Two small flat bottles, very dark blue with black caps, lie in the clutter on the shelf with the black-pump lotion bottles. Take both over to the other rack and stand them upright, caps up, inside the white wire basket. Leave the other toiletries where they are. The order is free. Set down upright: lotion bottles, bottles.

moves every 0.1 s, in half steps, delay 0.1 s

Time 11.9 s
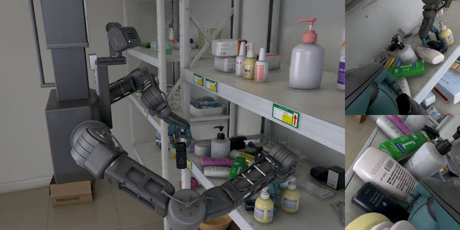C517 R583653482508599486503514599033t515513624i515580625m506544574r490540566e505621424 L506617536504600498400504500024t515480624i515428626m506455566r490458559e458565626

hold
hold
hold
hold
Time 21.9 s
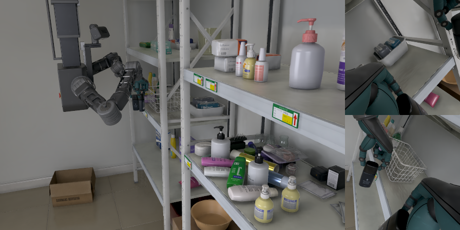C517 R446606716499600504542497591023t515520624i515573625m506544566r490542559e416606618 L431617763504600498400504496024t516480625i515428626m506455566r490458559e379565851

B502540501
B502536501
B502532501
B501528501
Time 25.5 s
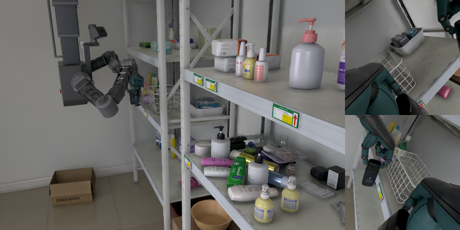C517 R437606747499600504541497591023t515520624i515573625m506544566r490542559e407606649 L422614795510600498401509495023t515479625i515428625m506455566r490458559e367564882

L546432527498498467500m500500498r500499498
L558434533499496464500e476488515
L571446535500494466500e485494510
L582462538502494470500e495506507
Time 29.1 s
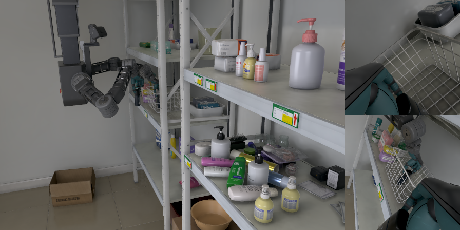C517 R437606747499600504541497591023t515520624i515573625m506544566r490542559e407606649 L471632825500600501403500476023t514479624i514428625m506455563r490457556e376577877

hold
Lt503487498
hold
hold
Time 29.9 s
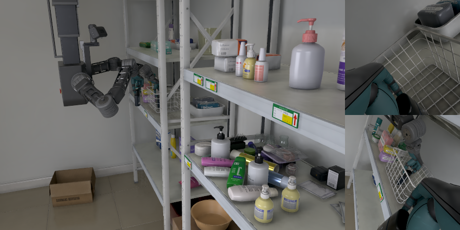C517 R437606747499600504541497591023t515520624i515573625m506544566r490542559e407606649 L471631825500600502403500476023t516479625i515428625m506455563r490457556e376577876

Rm500501498r500500498 Lt500502500i500498500
Rt501513498r500501498 Lt500504500i500496500
Rm500501498r500501498 Lt500508500i500492500m500500502r500501501
Lt500510500i501490500m500501506r500502505
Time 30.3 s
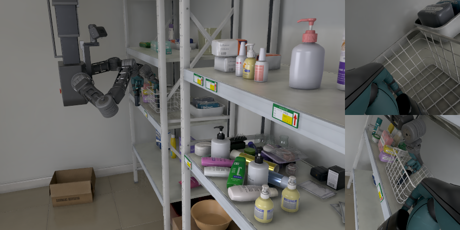C517 R437606747499600504541497591023t514521624i515572626m506545564r490543557e407606649 L471631825500600502403500476026t516481625i514426625m506455563r490457556e376577876

Lt500507500i501493500m500502507r500501505
Lm500501507r500501505
Lm500500506r500501505
Lr500501505
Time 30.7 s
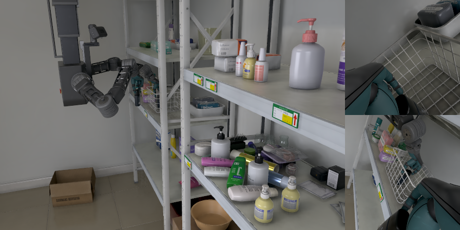C517 R437606747499600504541497591023t514521624i515572626m506545563r490543556e407606649 L471632825500600502403500476038t515490625i515417625m506457570r490458561e376577876

Lt500499500
Lm500500501
R502498504502500499500 Lr500501501
R508492514508502498500
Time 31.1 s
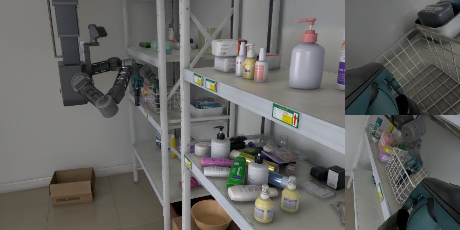C517 R437606747499600504541497591023t514521624i515572626m506545563r490543556e407606649 L471632825500600502403500476039t515490625i515417625m506457574r490459566e376577876

R514486526515504494500 L500498500
R522478541523504492500t502512498 L498492501500500496500
R528474553528504489500 L498486501497498490500
R535472561532506488500 L499480503497498486500
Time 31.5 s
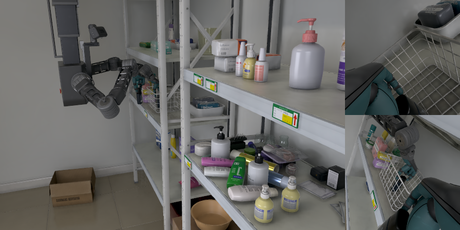C517 R440603753503599515543486589023t514521624i515572626m506545563r490543556e409609651 L471631825501600502403501476038t515490625i515417625m506457574r490460566e376577877

R540474567534508487500 L497474504498500483500
R547474570534508487500 L493466504498500479500
R549476576531508486500 L488456504498500476500
R553480578528508485500 L481444503498502471500
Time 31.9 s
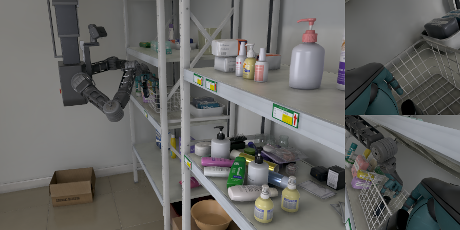C517 R449597768514592537544461581023t515521625i515572626m506545563r490543556e414617660 L470625826514599500404514475038t515490625i515417625m506457574r490460566e372576881

R554490580525508487500 L466438500500504470500e459480533
R557510581516508492500 L440444489501504477500
R555530577504508498500 L419456480501502486500
R549550571492510502500 L409472474502502495500
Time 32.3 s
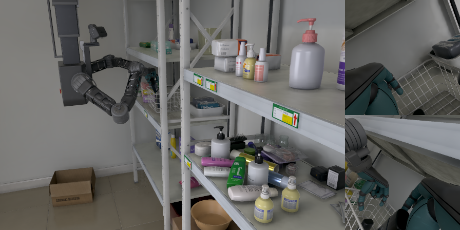C517 R461595786524583551544444570023t515521625i515572626m506545563r490543556e420625674 L463612825534594499408533477038t515490625i515417625m506457574r490460566e363573889

R545564564483510507500 L410486471500502500500e469486519
R540574554475508513500 L413496474499502503500e472484515
R534576543472506515500 L426498476498502505500
R528568535472506515500 L447500481
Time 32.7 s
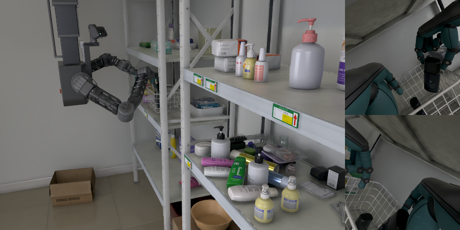C517 R471608799521589540552455573023t515521625i515572626m506545563r490543556e426626690 L444608820537593499409536478038t515490625i515417625m506457574r490460566e356570893

R521556527474506514500 L467500488500500504500
R516544521478504514500 L484500495
R513536516480504513500
R508528511482504512500
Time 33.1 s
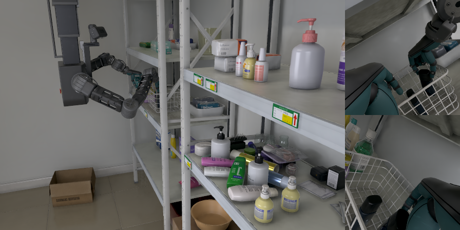C517 R476622805512597521559476578023t515521625i515572626m506545563r490543556e430624701 L435608817534594498408533478038t515490625i515417625m506457574r490460566e354569894

R506522506483502511500
R504516503487502509500
R504512503489502508500
R503510501489502506500
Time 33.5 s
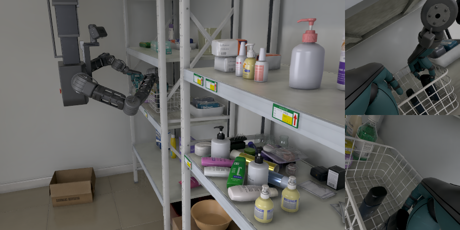C517 R477627807503600508562491578023t515521625i515572626m506545563r490543556e431621707 L435608817534594498408533479038t515490625i515417625m506457574r490460566e354569894

R500506500491500505500
R499502498495500503500
R499500498496500502500
R500500500
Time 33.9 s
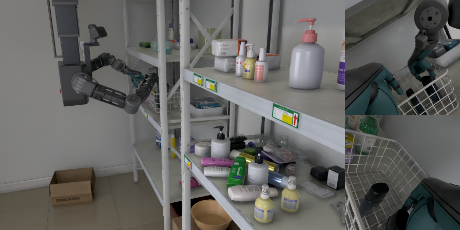C517 R477629806499600502562499578023t515521625i515572626m506545563r490543556e432620710 L435608817534594498408533479038t515490625i515417625m506457574r490460566e354569894

Rt502512498
hold
hold
hold
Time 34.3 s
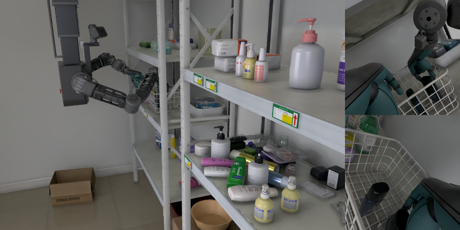C517 R477629806499600501562500578023t516521625i515572626m506545563r490543556e432619710 L435608817534594498408533479038t515490625i515417625m506457574r490460566e354569894

R500502500
R500506500
R500510500
R500510500501500502500
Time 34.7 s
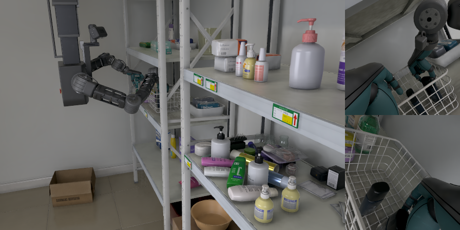C517 R477629806499600501562500578023t516521625i515572626m506545563r490543556e432620710 L435608817534594498408533479038t515490625i515417625m506457574r490460566e354569894

R500510500
R502510499
R500500500
hold
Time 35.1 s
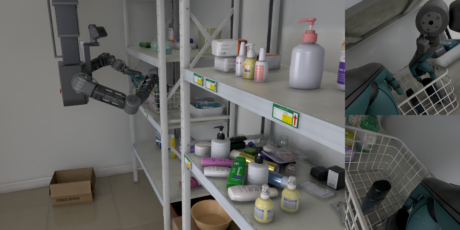C517 R477631806498600502562500578023t516521625i515572626m506545563r490543556e432621709 L435608817534594498408533479038t515490625i515417625m506457574r490460566e354569894

hold
hold
hold
hold
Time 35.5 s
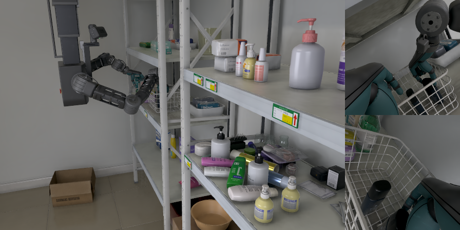C517 R477631806498600502562500578023t516521625i515572626m506545563r490543556e432621710 L435608817534594498408533479038t515490625i515417625m506457574r490460566e354569894

Rt500511498i501490498
Rt500504499i500496499
Rt500499500i500501500
Rt500497500i500503500
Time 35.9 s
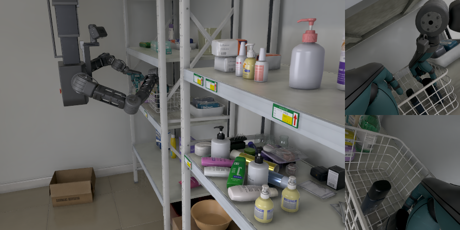C517 R477631806498600502562500578023t516521625i515573626m506545563r490543556e432621710 L435608817534594498408533479038t515490625i515417625m506457574r490460566e354569894

Rt500496500i500505500
Rt500489500i500511500m500499504r500498504
Rt499491500i500508500m500500506r500499505
Rt499495500m500500506r500499505
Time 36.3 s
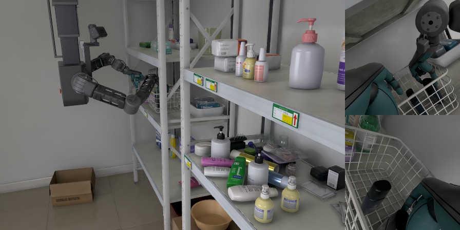C517 R477631806498600502562500578031t516515625i515578626m506545564r490543556e432621710 L435608817534594498408533479038t515490625i515417625m506457574r490460566e354569894

Rm500500506r500499505
Rm500499505r500499505
Rr500499504
Rm500499502
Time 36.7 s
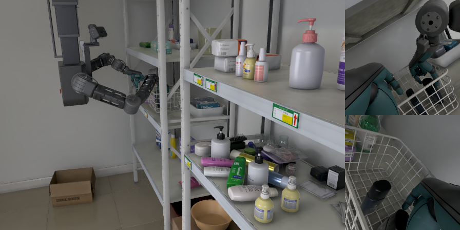C517 R477631806498600502562500578039t515510625i515583626m506544572r490541563e432621710 L435608817534594498408533479038t515490625i515417625m506457574r490460566e354569894

hold
hold
hold
R500494500501500497500
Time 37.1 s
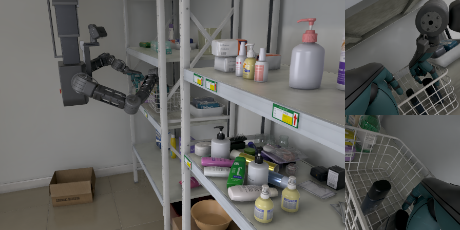C517 R477631806498600502562500578038t515510625i515583626m506544574r490541565e432621710 L435608817534594498408533479038t515490625i515417625m506457574r490460566e354569894

R500488500503502494500
R499482498506502490500
R499478498510502488500
R496468497514504484500
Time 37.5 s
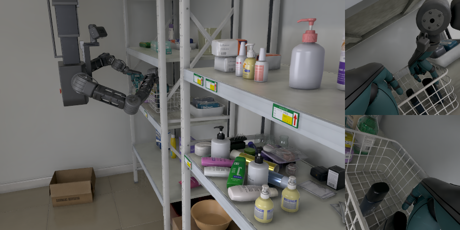C517 R477629806503600504563495578038t515510625i515583626m506544574r490541566e432621708 L435608817534594498408533479038t515490625i515417625m506457574r490460566e354569894

R492462493515504481500
R485454490518502479500
R480446484522502477500
R464444474522502477500
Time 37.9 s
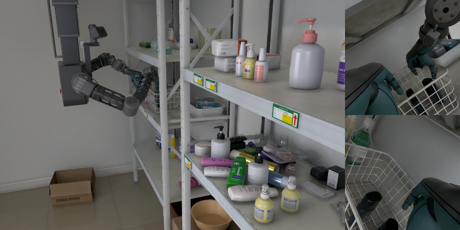C517 R476620806517597515563478575038t515510625i515583626m506544574r490541566e431622703 L435608817534594498408533479038t515490625i515417625m506457574r490460566e354569894

R443446465521502480500
R425458461514500488500
R413472460506498494500
R412484463
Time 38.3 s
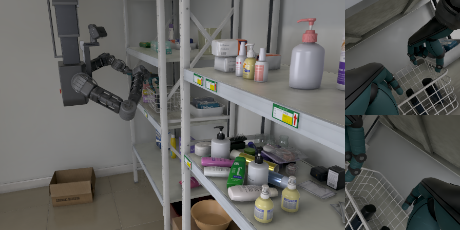C517 R465609799531591529559458569038t515510625i515583626m506544574r490541566e427625692 L435608817534594498408533479038t515490625i515417625m506457574r490460566e354569894

R418492465498500501500
R436498473497500504500
R455500483496498505500
R475500491
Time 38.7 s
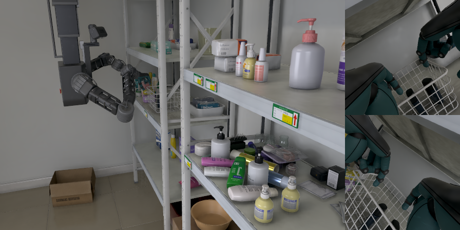C517 R447607792531590529558457569038t515510625i515583626m506544574r490541566e425626686 L435608817534594498408533479038t515490625i515417625m506457574r490460566e354569894

hold
hold
hold
hold
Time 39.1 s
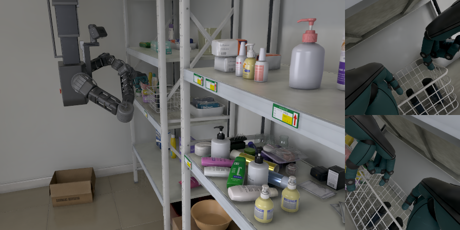C517 R444607790530591528558459570038t515510625i515583626m506544574r490541566e425626685 L435608817534594498408533479038t515490625i515417625m506457574r490460566e354569894

hold
hold
hold
hold
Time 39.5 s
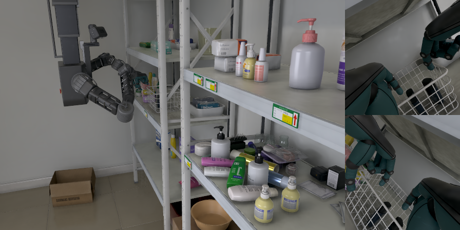C517 R444607790530591528558459570038t515510625i515583626m506544574r490541566e425626685 L435608817534594498408533479038t515490625i515417625m506457574r490460566e354569894

hold
hold
hold
hold
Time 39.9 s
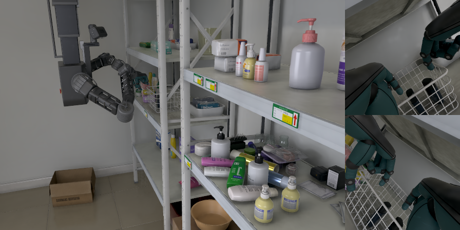C517 R444607790530591528558459570038t515510625i515583626m506544574r490541566e425626685 L435608817534594498408533479038t515490625i515417625m506457574r490460566e354569894

hold
hold
hold
hold
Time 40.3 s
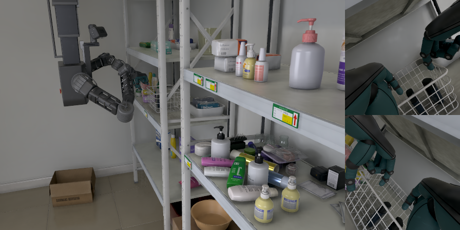C517 R444607790530591528558459570038t515510625i515583626m506544574r490541566e425626685 L435608817534594498408533479038t515490625i515417625m506457574r490460566e354569894

done
